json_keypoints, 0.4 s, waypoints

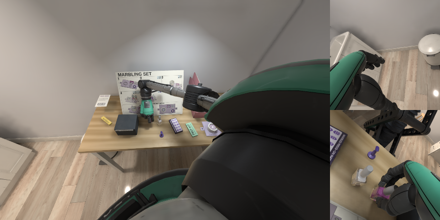R 449 -249 48, 1 0 -100, -85 52 -1, 18, tips 15 30 124, 24 62 125, 6 64 125, -10 41 57, -21 40 52. L 430 447 302, 0 0 -100, -100 0 0, 96, tips 15 12 123, 21 -106 124, 4 -106 125, -13 -107 122, -28 -104 102. Base. Head -39 49. Camera 79 -49 639, 48 -42 -77, -63 -78 3
{"right": {"points": [448.4, -249.4, 168.5, 465.6, -259.3, 48.6, 432.9, -239.4, 48.3], "thumb": [15.4, 29.9, 124.0], "index": [24.1, 62.5, 125.3], "middle": [6.3, 63.7, 125.0], "ring": [-9.5, 40.7, 57.1], "little": [-21.4, 40.3, 51.9]}, "left": {"points": [429.9, 447.1, 422.3, 371.6, 446.9, 302.4, 487.6, 447.0, 302.1], "thumb": [15.0, 12.0, 123.1], "index": [21.1, -105.7, 124.2], "middle": [4.0, -106.2, 125.3], "ring": [-12.6, -106.9, 121.5], "little": [-28.2, -104.4, 102.2]}, "base": [0.0, 0.0, 0.000], "head": [-0.679, 0.848]}

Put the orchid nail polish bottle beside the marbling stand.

{"right": {"points": [438.0, -237.7, 194.5, 446.8, -245.6, 74.5, 430.1, -229.4, 74.5], "thumb": [17.2, 46.7, 119.0], "index": [22.7, 53.6, 122.5], "middle": [5.8, 55.8, 122.0], "ring": [-10.4, 42.6, 55.8], "little": [-21.5, 41.7, 51.1]}, "left": {"points": [429.4, 446.9, 422.6, 371.1, 446.8, 302.7, 487.1, 446.8, 302.5]}}
